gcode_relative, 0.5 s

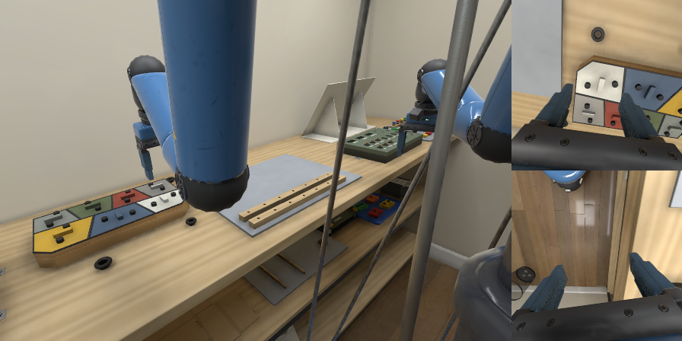R 456 -353 89, 0 0 -100, 74 67 0, 94. L 442 371 139, 13 5 -99, -50 87 -2, 70. Base. Camera -189 230 364, 92 -13 -38, -16 -98 -6

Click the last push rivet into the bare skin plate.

T2 G91 G1 X-15.5 Y-6.4 Z1.6 A0.9 B-1.9 C-0.1 S69.7
